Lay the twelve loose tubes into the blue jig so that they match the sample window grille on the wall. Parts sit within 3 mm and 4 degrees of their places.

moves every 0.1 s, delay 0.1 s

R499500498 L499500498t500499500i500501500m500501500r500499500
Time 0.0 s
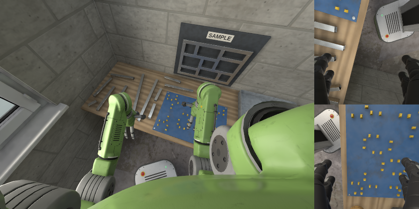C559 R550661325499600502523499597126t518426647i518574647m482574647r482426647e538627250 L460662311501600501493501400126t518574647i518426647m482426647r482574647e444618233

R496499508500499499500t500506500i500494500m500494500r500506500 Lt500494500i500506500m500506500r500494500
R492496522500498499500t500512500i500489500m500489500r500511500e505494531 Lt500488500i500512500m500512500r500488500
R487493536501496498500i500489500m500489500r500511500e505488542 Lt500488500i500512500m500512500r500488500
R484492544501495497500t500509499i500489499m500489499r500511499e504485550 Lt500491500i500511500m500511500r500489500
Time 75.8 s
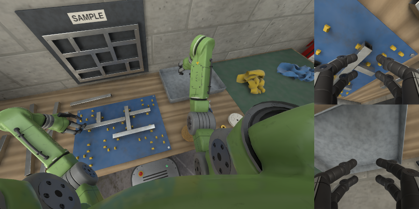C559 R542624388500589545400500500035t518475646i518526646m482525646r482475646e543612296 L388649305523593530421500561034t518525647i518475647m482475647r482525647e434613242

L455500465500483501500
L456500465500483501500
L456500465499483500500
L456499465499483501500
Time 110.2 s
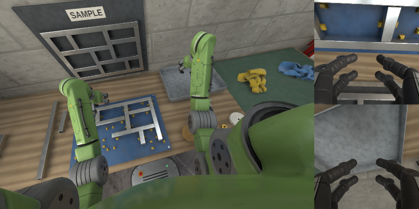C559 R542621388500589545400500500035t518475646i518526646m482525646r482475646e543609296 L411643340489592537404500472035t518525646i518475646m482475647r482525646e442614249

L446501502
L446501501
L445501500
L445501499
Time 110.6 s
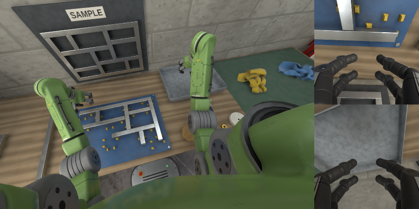C559 R542621388500589545400500500035t518475646i518526646m482525646r482475646e543609296 L388643341489592537404500472035t518525646i518475646m482475647r482525646e434613255

L446501499
L446502498
L446502497
L446502496
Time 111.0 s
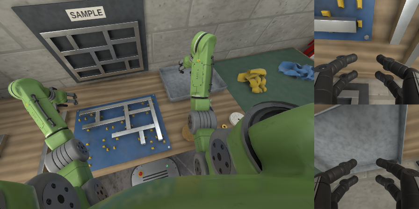C559 R542621388500589545400500500035t518475646i518526646m482525646r482475646e543609296 L364644340490592537404500472035t518525646i518475646m482475647r482525646e422610261

L446502494
L447502493
L450502492
L457502491
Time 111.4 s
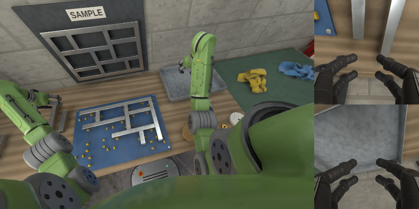C559 R542621388500589545400500500035t518475646i518526646m482525646r482475646e543609295 L341645337490592537404500472035t518525646i518475646m482475647r482525646e408605265

L467501492
L482500495
hold
hold
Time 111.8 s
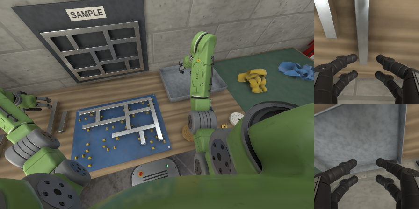C559 R543621388500589545400500500035t518475646i518526646m482525646r482475646e544609296 L329646334489592537404500472035t518525646i518475646m482475647r482525646e399600266

hold
hold
hold
L502499501
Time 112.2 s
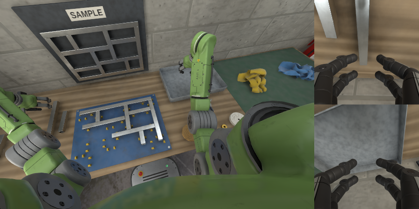C559 R542621388500589545400500500035t518475646i518526646m482525646r482475646e543609296 L329646334489592537404500472035t518525646i518475646m482475647r482525646e398600266

L503498501
hold
hold
hold
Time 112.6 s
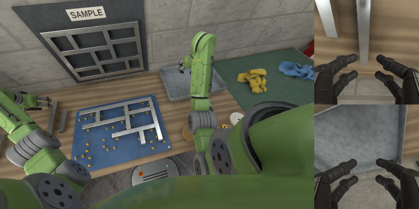C559 R542621388500589545400500500035t518475646i518526646m482525646r482475646e543609295 L330646335489592537404500472035t518525646i518475646m482475647r482525646e399600266

hold
B498504500
B493513500
B486524500
B480535500
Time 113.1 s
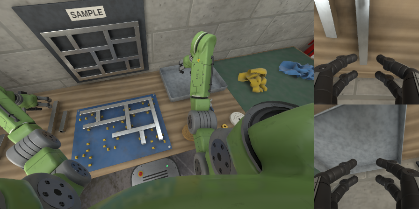C559 R542622387500589545400500500035t518475646i518526646m482525646r482475646e542609294 L329646334488592537404499472035t518525646i518475646m482475647r482525646e398600265

B474545499
B470551499
B468555500
B467557501
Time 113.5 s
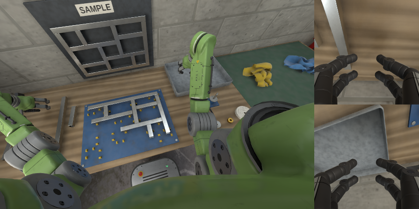C560 R539622383500589545400500500035t518475646i518526646m482525646r482475646e539609287 L327645329488592537404499472035t518525646i518475646m482475647r482525646e395600258

B468556500
B470553499
B473549499
B476543500
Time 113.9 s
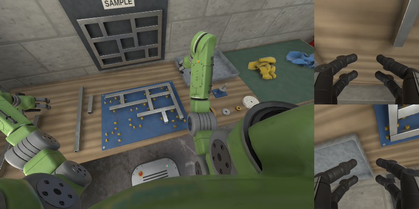C559 R541621384500589545400500500035t518475646i518526646m482525646r482475646e541609291 L328646331489592537404500472035t518525646i518475646m482475647r482525646e397601262

B480535501
B485525500
B491516499
hold
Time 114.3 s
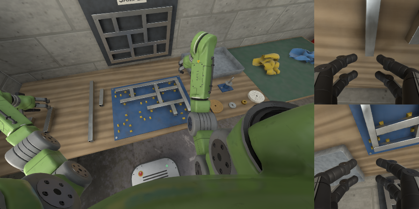C559 R542621384501589546400501500035t518475646i518526646m482525646r482475646e545610290 L330646331489592537404500472035t518525646i518475646m482475647r482525646e401601261

hold
hold
L505498495
hold
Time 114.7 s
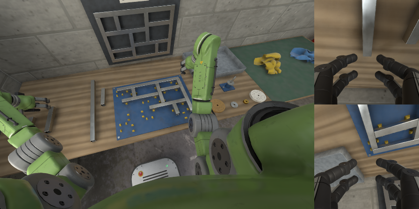C560 R545621382500589545400500500035t518475646i518526646m482525646r482475646e545610286 L332645329488592537404499472035t518525646i518475646m482475647r482525646e402602257

hold
R499501498
hold
hold
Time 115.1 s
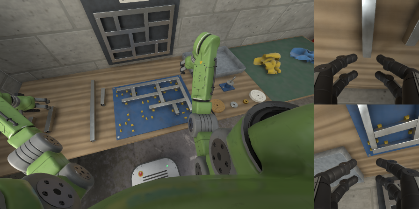C560 R544621382500589545400500500035t518475646i518526646m482525646r482475646e546610286 L332646329489592537404500472035t518525646i518475646m482475647r482525646e403602257

R503501497
R501500497
L502509499
L501521501501500500500
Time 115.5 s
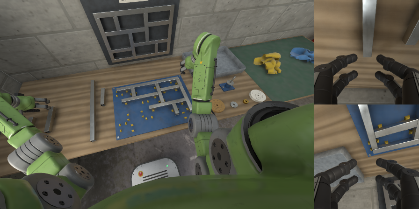C560 R544621381500589545400500500035t518475646i518526646m482525646r482475646e545610286 L331646328489592537404499472035t518525646i518475646m482475647r482525646e402602257

L501526501
L501523499
L502519498
L503518497
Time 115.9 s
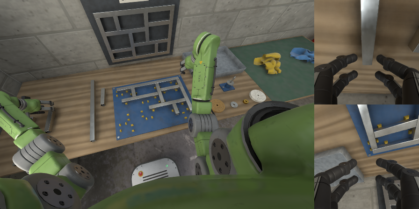C560 R544621381500589545400500500035t518475646i518526646m482525646r482475646e546610286 L331655329489592538404500472035t518525646i518475646m482475647r482525646e403605257

L503515498
L502512498t500499500i500501500m500502500r500499500
L502506498t500496500i500504500m500505500r500496500
L502504497
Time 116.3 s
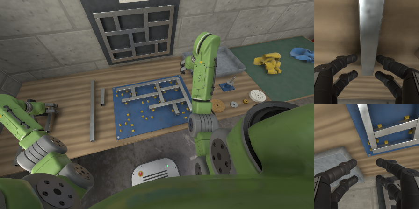C560 R544621381500589545400500500035t518475646i518526646m482525646r482475646e546610286 L331661330489592538404500472034t518525646i518475646m482475647r482525646e403608257

Lt500496500i500504500m500505500r500496500
Lt500496500i500504500m500505500r500496500
Lt500496500i500504500r500496500
Lt500496500i500504500r500496500
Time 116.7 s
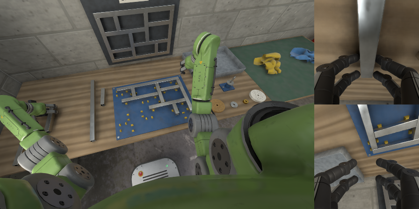C560 R544621381500589545400500500035t518475646i518526646m482525646r482475646e546610286 L331662329489592538404500472026t518521646i518479646m482481647r482521646e403608257

Lt500494498i500508497m500510496r500491497
Lt500486494i500521491m500524489r500479491
Lt500479490i500530485m500533483r500470485
L502500498t500481491i500528487m500531485r500472486
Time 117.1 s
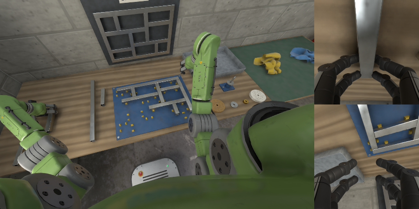C560 R544621381500589545400500500035t518475646i518526646m482525646r482475646e546610286 L331662329489592538404500472019t518517646i518482645m482483646r482518646e403608257

Li500528487m500530485r500472486
L502501497
Lt500481491
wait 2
L502495498
L502487498
L502473498
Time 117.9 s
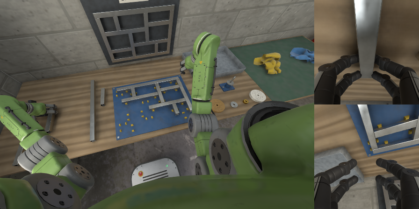C560 R544621381500589545400500500035t518475646i518526646m482525646r482475646e546610286 L331662329489592538404500472019t518517646i518482645m482483646r482518645e403608257

L505465498
L518470502
L534483507
L547492509
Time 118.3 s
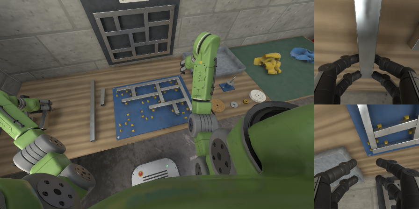C560 R544621381500589545400500500035t518475646i518526646m482525646r482475646e546610286 L334650330488592538404499472019t518517646i518482645m482483646r482518645e405605257

L555494508
L558496507500501499500
L559497505
L559498505
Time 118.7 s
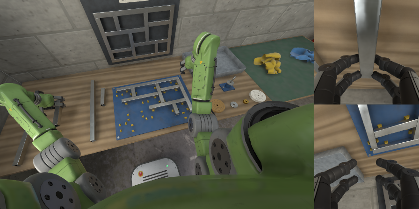C560 R544621381500589545400500500035t518475646i518526646m482525646r482475646e545610286 L355647334488592538404499472019t518517646i518482645m482483646r482518645e418609254

L559500505
L558501505499501499500
L558501504
L559500504
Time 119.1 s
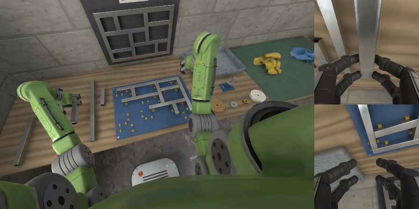C560 R544621381500589545400500500035t518475646i518526646m482525646r482475646e545610286 L378646338488592538404499472019t518517646i518482645m482483646r482518645e431612250

L559501504
L559502504
L558503503
L559503503
